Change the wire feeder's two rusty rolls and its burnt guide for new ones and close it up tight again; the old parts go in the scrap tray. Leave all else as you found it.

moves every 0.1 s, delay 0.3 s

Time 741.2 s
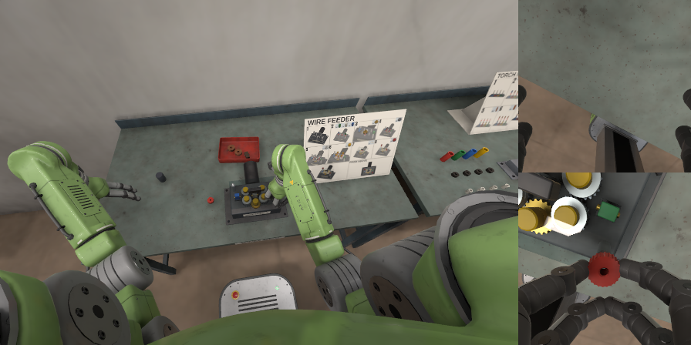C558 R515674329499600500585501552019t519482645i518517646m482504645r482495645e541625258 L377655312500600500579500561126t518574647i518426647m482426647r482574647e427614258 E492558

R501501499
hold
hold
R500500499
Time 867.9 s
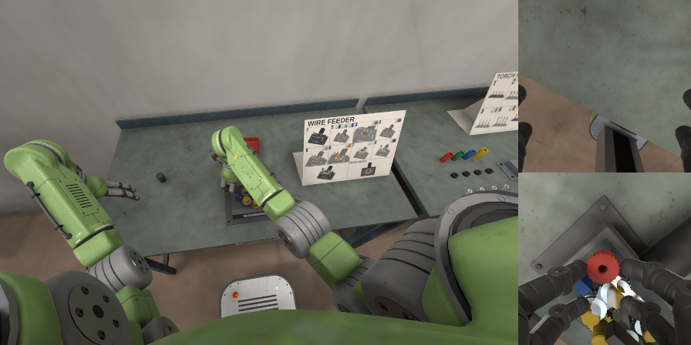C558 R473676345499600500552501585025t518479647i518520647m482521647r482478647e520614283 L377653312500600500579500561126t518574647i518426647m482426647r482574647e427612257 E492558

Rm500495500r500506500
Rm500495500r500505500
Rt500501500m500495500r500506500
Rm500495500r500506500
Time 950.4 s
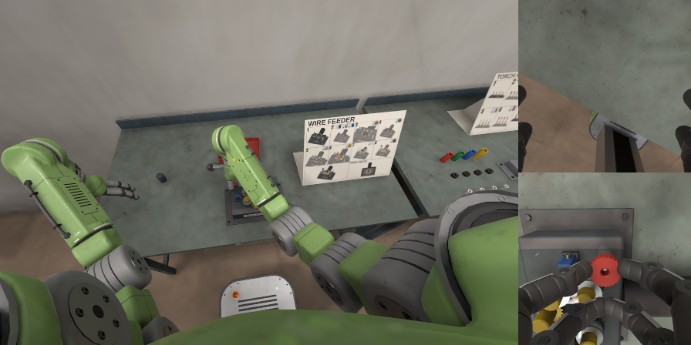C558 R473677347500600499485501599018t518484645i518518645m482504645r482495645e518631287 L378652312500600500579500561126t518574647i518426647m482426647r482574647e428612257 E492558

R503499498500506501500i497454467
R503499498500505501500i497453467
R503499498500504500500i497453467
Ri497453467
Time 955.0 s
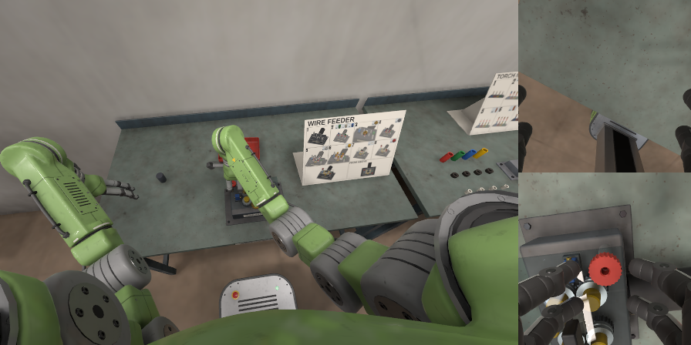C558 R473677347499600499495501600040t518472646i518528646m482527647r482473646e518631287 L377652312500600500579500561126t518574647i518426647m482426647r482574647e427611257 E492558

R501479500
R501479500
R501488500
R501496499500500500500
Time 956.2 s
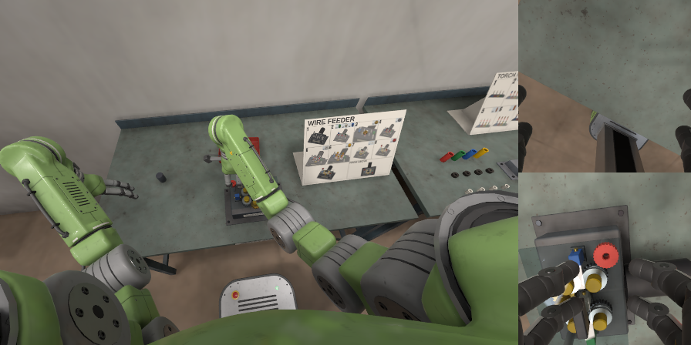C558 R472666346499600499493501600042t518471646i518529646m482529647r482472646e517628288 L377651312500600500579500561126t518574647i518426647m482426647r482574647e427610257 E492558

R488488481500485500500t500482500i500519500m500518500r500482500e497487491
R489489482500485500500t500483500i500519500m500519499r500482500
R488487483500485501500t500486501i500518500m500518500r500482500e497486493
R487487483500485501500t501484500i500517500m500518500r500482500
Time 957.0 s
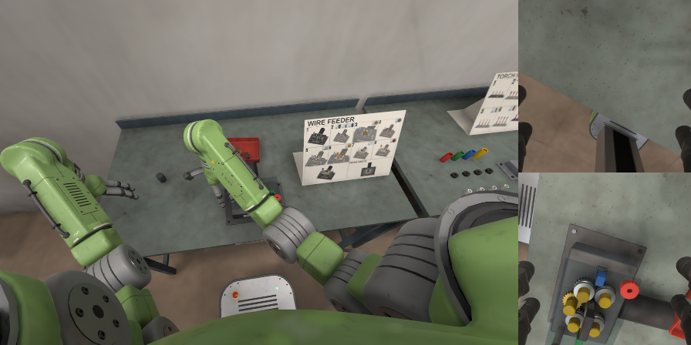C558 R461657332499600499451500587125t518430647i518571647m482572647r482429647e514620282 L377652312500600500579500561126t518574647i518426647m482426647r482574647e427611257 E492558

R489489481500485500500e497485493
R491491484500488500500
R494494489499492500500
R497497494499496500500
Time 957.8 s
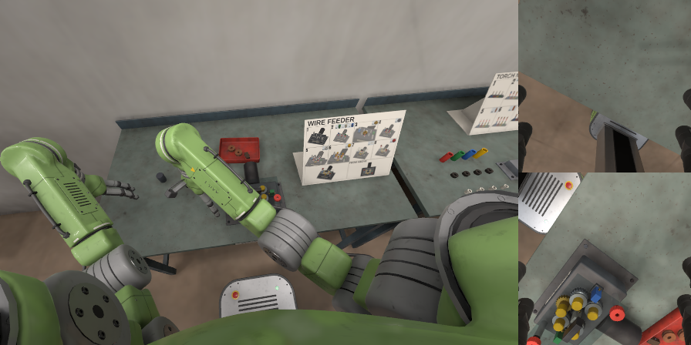C558 R453650321500600499425501566126t519426647i518574647m482574647r482426647e511610277 L377652312500600500579500561126t518574647i518426647m482426647r482574647e427611258 E492558

R501499499
hold
hold
R501498500
R501497500e499494500
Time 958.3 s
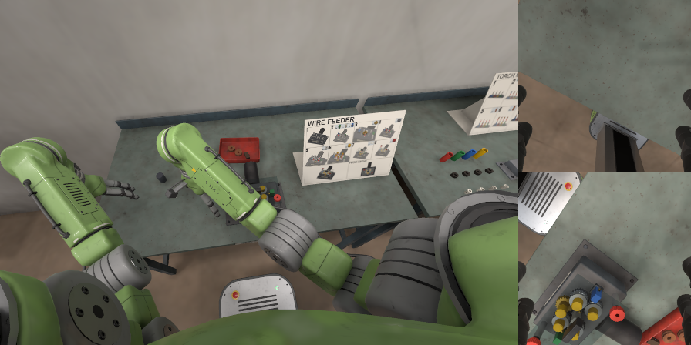C558 R453650321499600499425500566126t519426647i518574647m482574647r482426647e511611276 L377652312500600500579500561126t518574647i518426647m482426647r482574647e427611258 E492558

hold
hold
R501497499 L501496499
hold
hold
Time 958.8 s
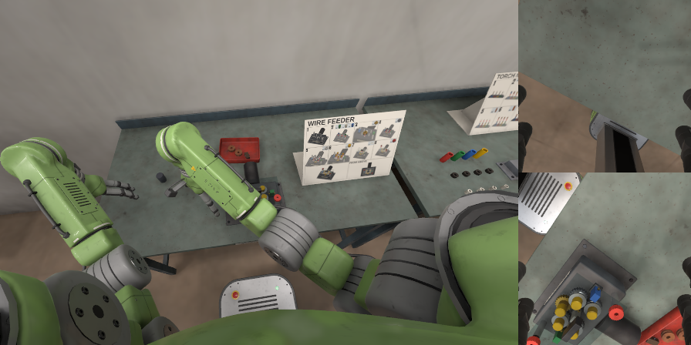C558 R453649321500600499425500566126t519426647i518574647m482574647r482426647e512609276 L377652312500600500579500561126t518574647i518426647m482426647r482574647e427611257 E492558

hold
hold
L502499499
hold
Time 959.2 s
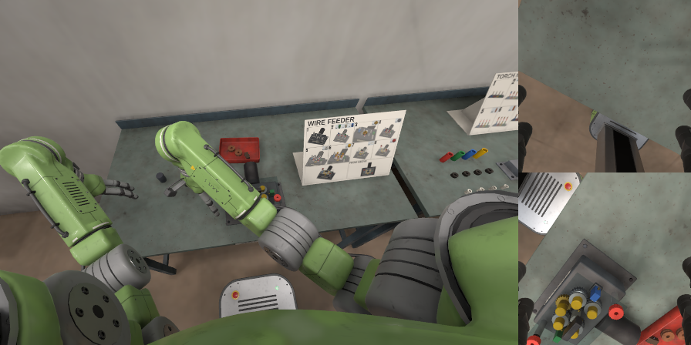C558 R453649321499600499425500567126t519426647i518574647m482574647r482426647e511609277 L377651312500600500579500561126t518574647i518426647m482426647r482574647e427611258 E492558

hold
hold
hold
hold
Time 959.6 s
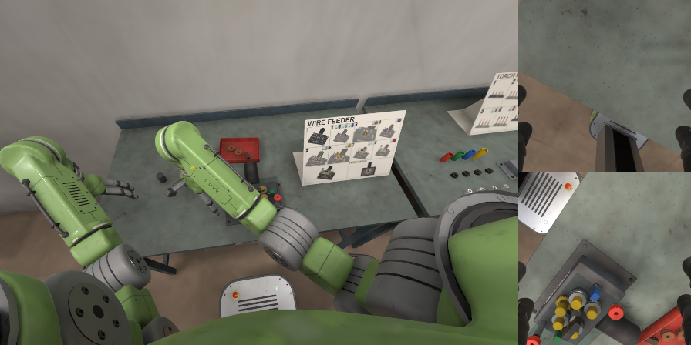C558 R453649321499600499425500567126t519426647i518574647m482574647r482426647e511609276 L377651312500600500579500561126t518574647i518426647m482426647r482574647e427611258 E492558

hold
hold
hold
hold
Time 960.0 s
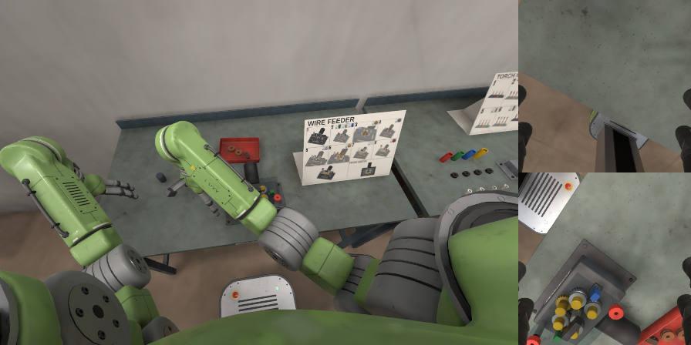C558 R453649321499600499425500567126t519426647i518574647m482574647r482426647e511609277 L377651312500600500579500561126t518574647i518426647m482426647r482574647e427611258 E492558

done
